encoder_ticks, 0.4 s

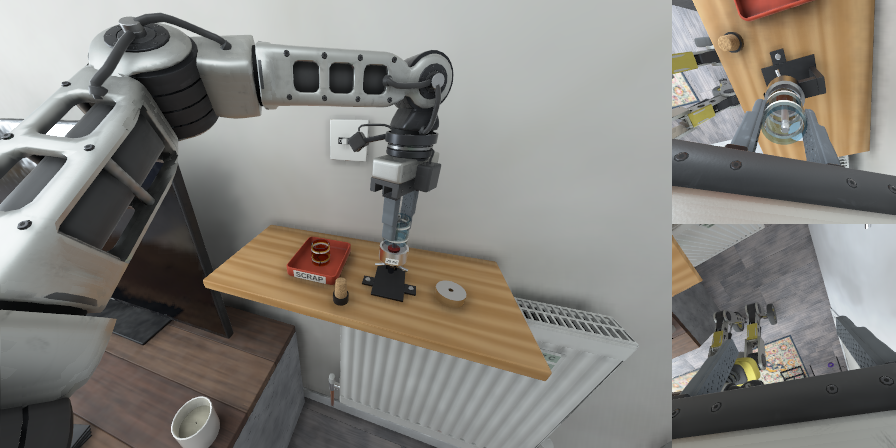R joints -4 146 18 67 142 -115 1, 341 -390 1299, 0 0 -100, 0 -100 0, 110. L joints 128 24 -114 83 -55 89 124, 467 109 1086, 0 0 -100, 95 -30 0, 40. Torso joints 369. Base. Head 28 28. Camera 120 43 1270, 78 42 -47, 47 -88 0
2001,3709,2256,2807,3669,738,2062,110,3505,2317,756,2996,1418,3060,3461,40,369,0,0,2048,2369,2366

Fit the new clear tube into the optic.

2001,3710,2257,2806,3669,738,2061,110,3500,2320,754,3002,1413,3051,3464,0,369,0,0,2048,2367,2366
